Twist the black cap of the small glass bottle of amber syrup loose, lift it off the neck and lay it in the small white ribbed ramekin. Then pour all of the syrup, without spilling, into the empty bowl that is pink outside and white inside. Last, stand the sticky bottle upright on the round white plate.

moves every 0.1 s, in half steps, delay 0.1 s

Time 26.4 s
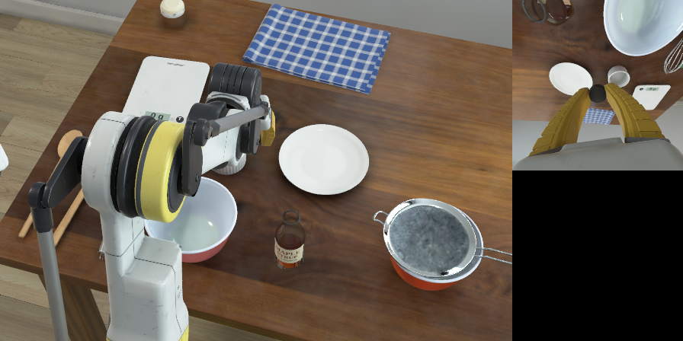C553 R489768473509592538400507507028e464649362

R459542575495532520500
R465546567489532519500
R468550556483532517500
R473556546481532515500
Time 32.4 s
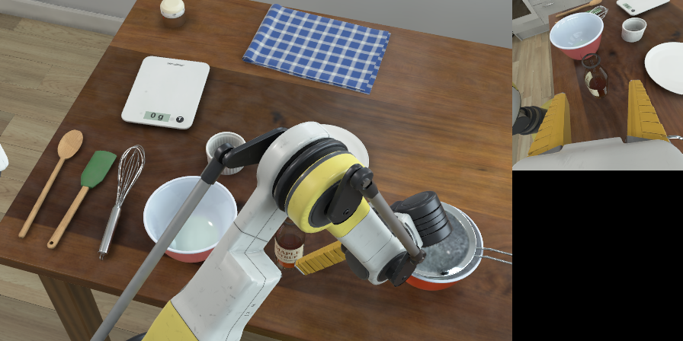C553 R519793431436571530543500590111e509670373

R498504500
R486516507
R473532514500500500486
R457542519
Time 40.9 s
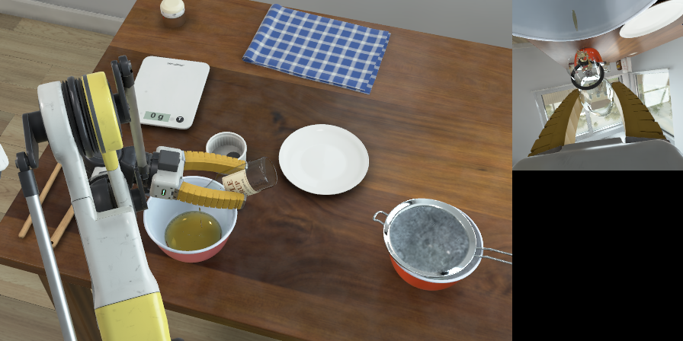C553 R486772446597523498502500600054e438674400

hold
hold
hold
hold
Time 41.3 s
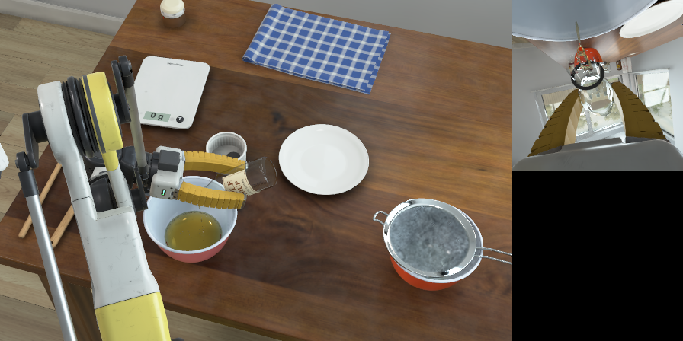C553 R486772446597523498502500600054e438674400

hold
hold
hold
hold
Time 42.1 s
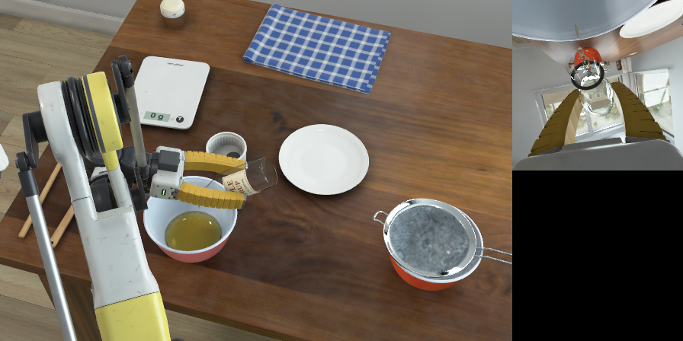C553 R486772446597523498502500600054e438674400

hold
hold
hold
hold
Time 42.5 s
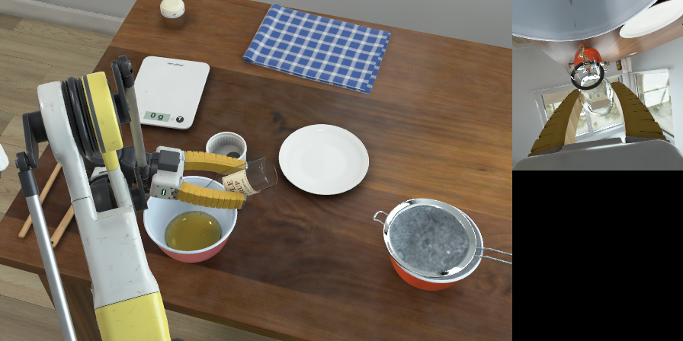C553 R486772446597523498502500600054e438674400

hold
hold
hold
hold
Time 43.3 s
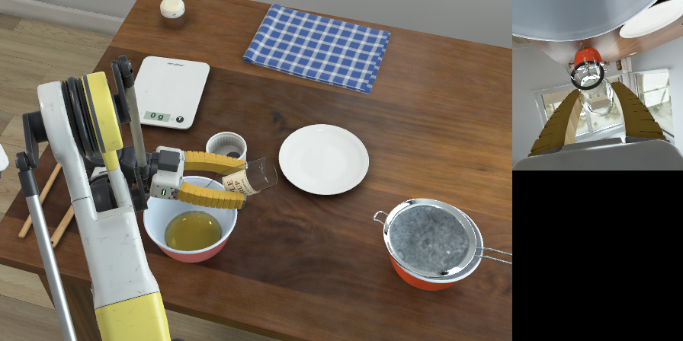C553 R486772446597523498502500600054e438674400

hold
hold
hold
hold
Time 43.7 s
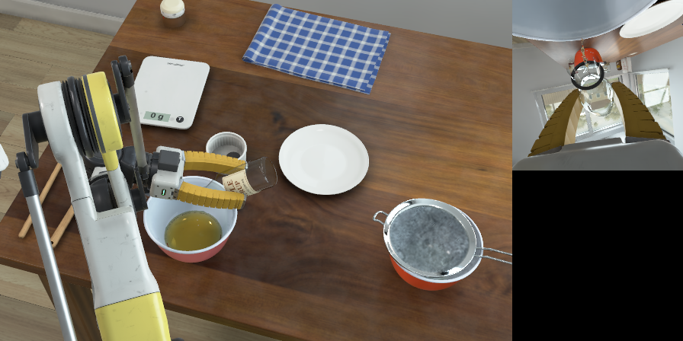C553 R486772446597523498502500600054e438674400

hold
hold
hold
R500500500
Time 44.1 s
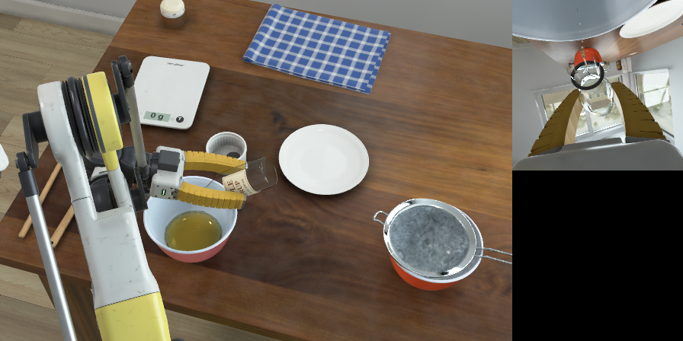C553 R486772446597523498502500600054e438674400

R504506500501500508500
R508512501501500516500
R512518499502500526500
R512524499500500532500
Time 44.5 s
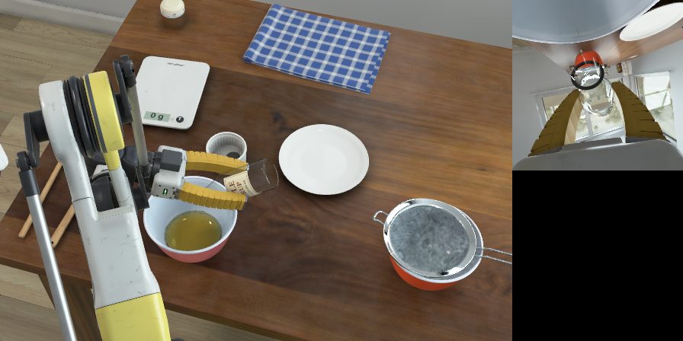C553 R487773446596527498502500600054e439673399

R512526499501500538500
R510526499501500542500
R508522499501500542500
R506518498501498542500
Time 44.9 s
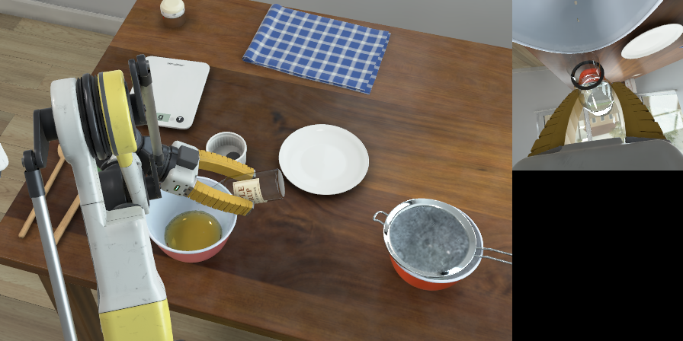C553 R489778446586550497503500600054e445665392

R504516500501498542500
R502514500503498542500
R498510500501500540500
R496508498499500540500
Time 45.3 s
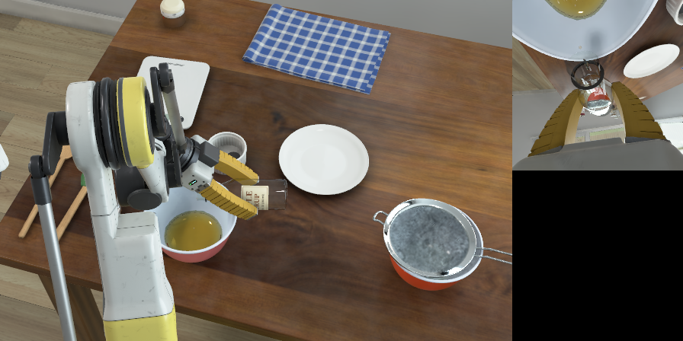C553 R490782446568573498502500600054e453658383

R494506500497502540500
R494504502495504540500
R493500509497504540500
R493496517499504540500
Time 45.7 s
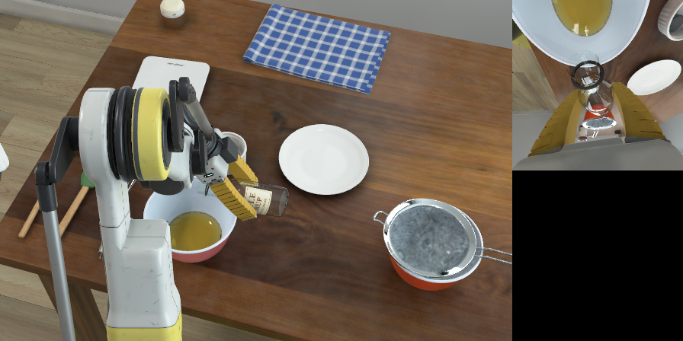C553 R489784446545589496503503600054e459654376

R496488522501506540500
R500484530501506540500
R505480538503508540500
R511476545503510540500
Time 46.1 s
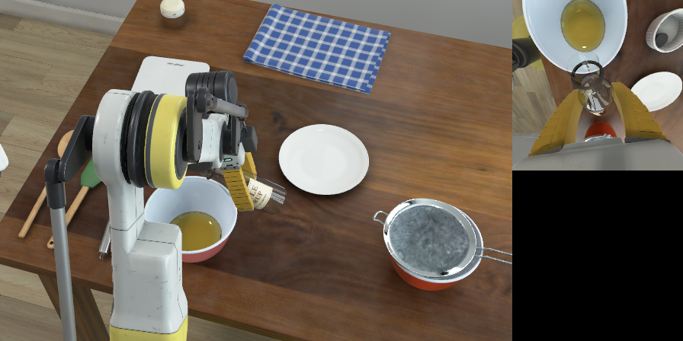C553 R488782451517598494506505600054e464653373

R520472555505512540500
R530472560505512538500
R543470567505514538500
R553470570505516536500
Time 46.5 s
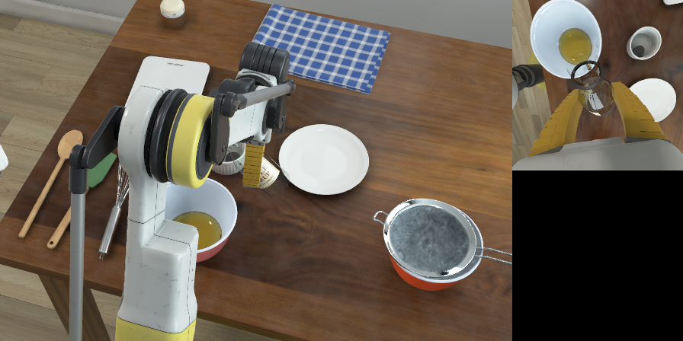C553 R491776461489599496512505599054e471656377

R566474573505516538500
R574482575507516538500
R582496574509514537500
R581510570511514535500
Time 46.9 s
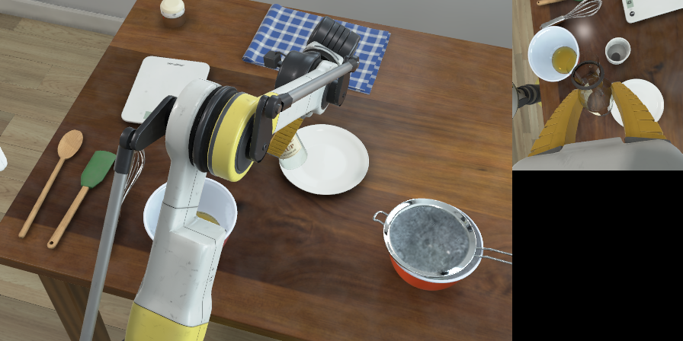C553 R504771476463593502522507597054e484665387

R583530566514514533500
R581548560516512531500
R568562549516510527500
R555568538514508521500
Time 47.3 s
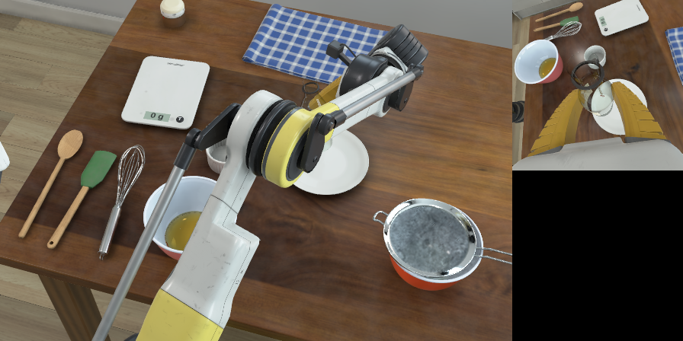C553 R521776490442581513528505596054e501683398

R538562527511506515500
R523548518509504509500
R511526507
R504510502502502500500
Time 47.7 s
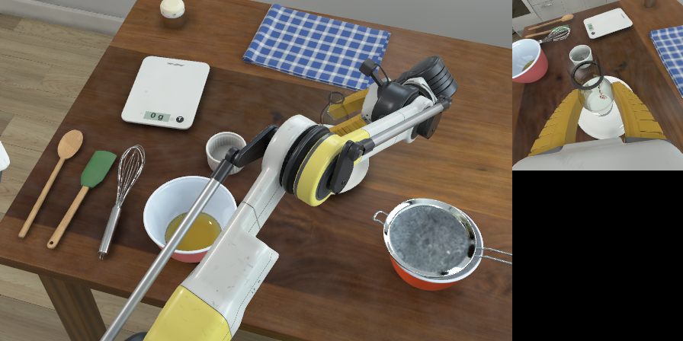C553 R530788496433571522532501595054e511700403

hold
hold
hold
hold
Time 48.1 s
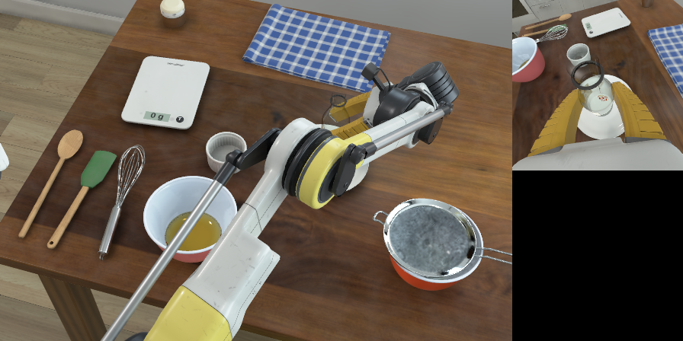C553 R530789496433571523533500594054e511701403

hold
hold
hold
hold
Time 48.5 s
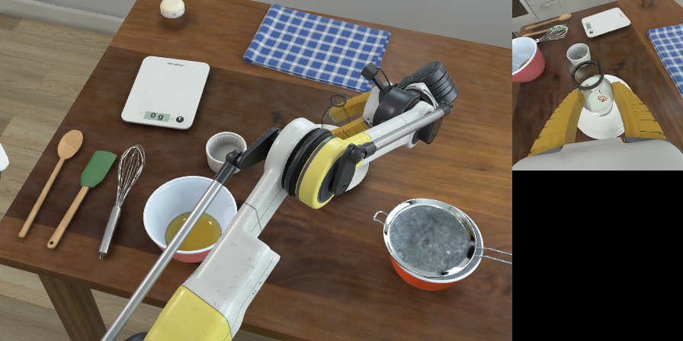C553 R530789497433571523533500594054e511701403

hold
hold
hold
hold
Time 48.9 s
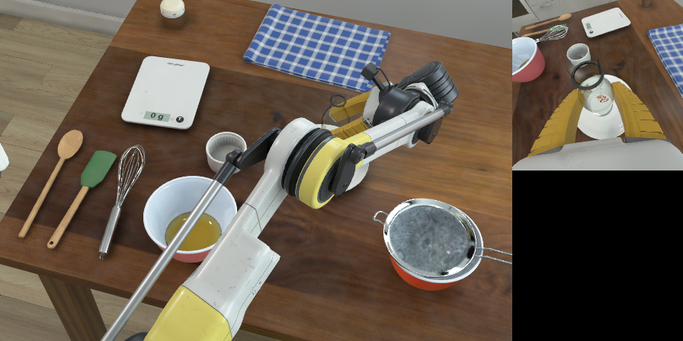C553 R530789497433571523533500594054e511701403

hold
hold
hold
hold
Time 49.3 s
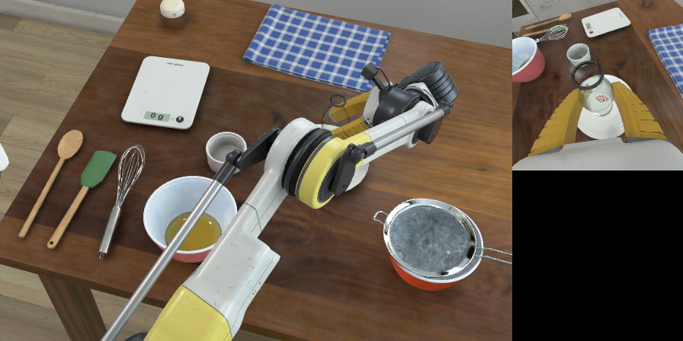C553 R530789497433571523533500594054e511701403

R488516505
R477534508
R475550508
R484556505
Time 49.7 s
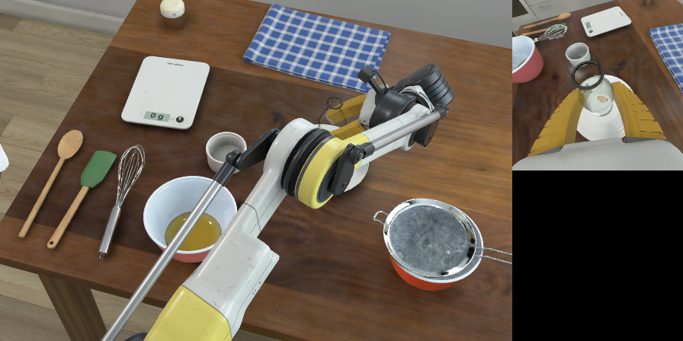C553 R528793497433571523533500594054e511702404

R494548502
R498534500500500500528
R500516498
hold
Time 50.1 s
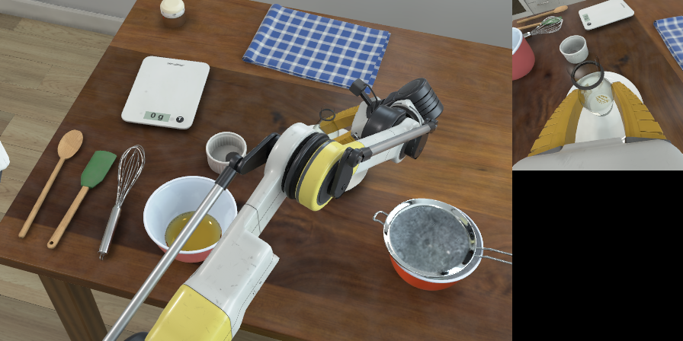C553 R526803498433571523533500594054e511707406

R502502500
hold
hold
hold
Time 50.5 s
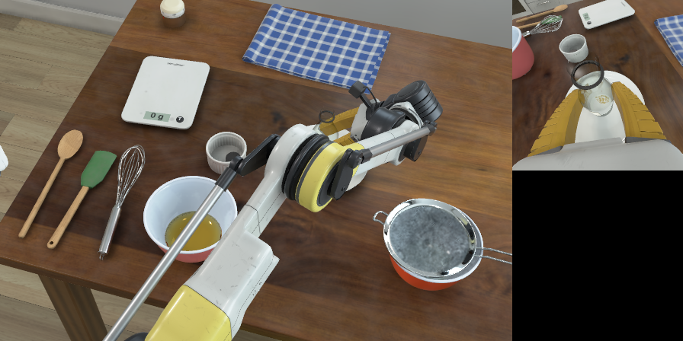C553 R526803498433571523533500594056e511708406

hold
hold
hold
hold
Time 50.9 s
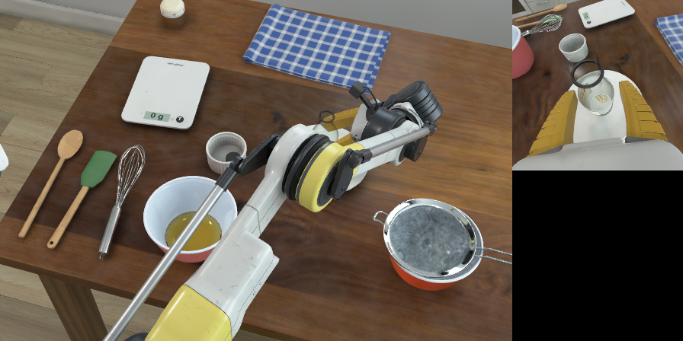C553 R526803498433571523533500594082e511708406

hold
R518490495500500500507
R537478487500500500518
R557464480
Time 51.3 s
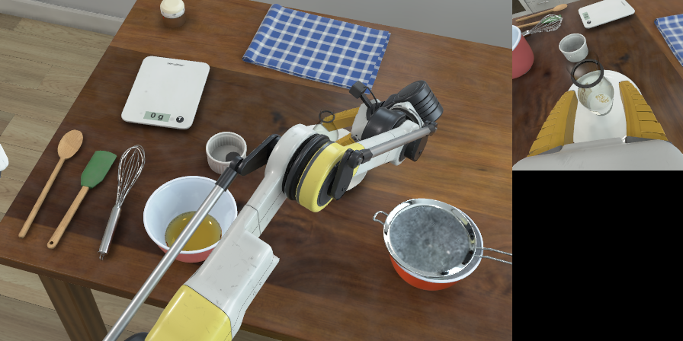C553 R527803498433571523533500594082e512708406

R567452477500500500526
R569442477
R567430477500500500516
R551426482
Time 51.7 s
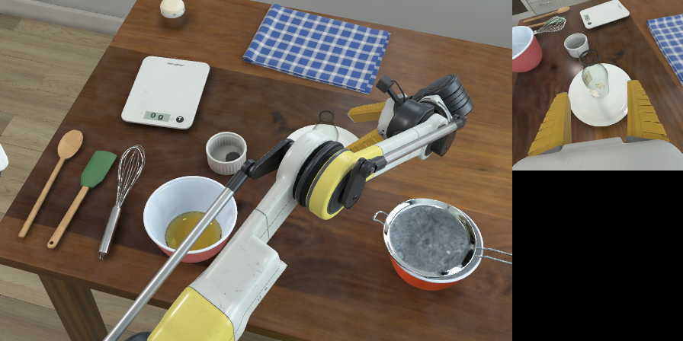C553 R539793493433571523533500594108e516707402

R537426487
R523438492
R514456495
R504478500
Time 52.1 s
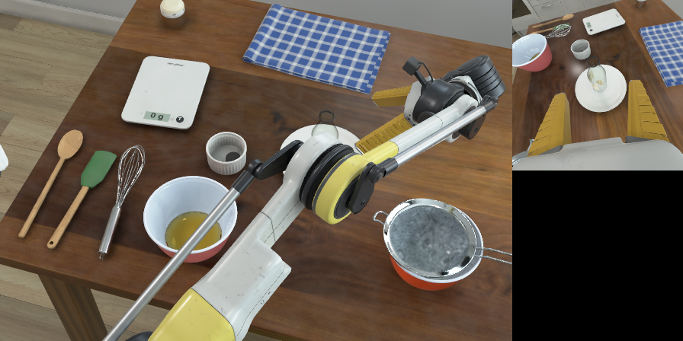C553 R548779490434571523533500594111e518703398

hold
R500500500
hold
hold
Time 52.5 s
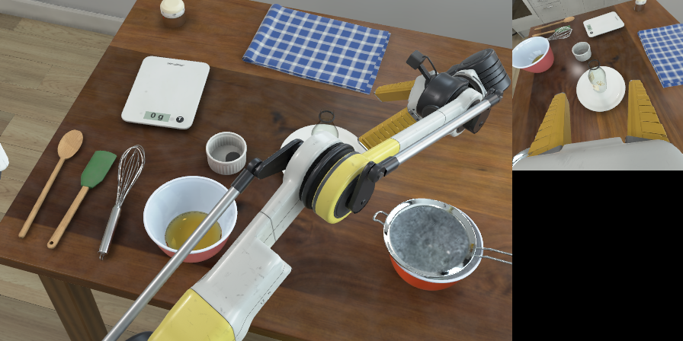C553 R549776490433571523533500594111e518702398

hold
hold
hold
hold
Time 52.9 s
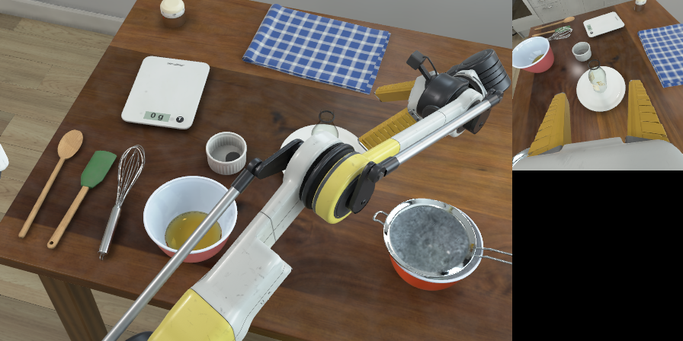C553 R549776490433571523533500594111e518702398

hold
hold
hold
hold
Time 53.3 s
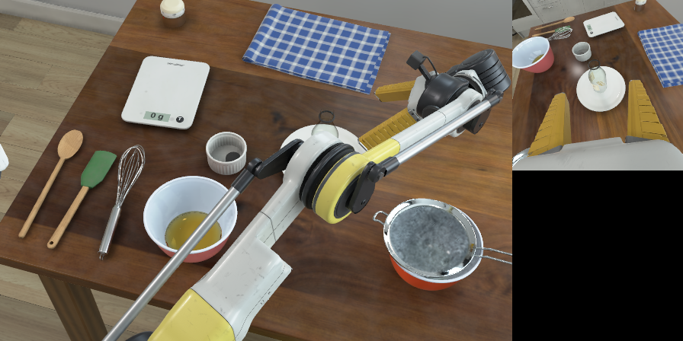C553 R549776490433571523533500594111e518702398

hold
hold
hold
hold
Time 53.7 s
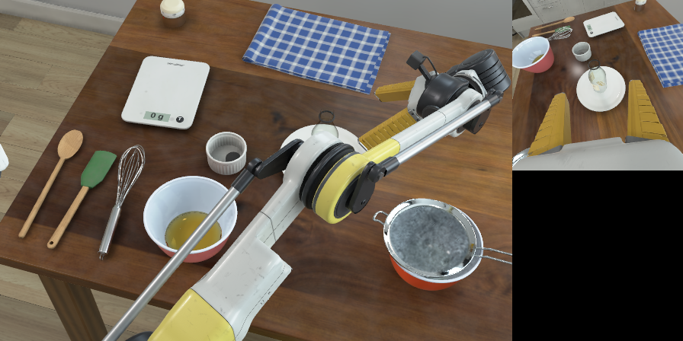C553 R549776490433571523533500594111e518702398

done
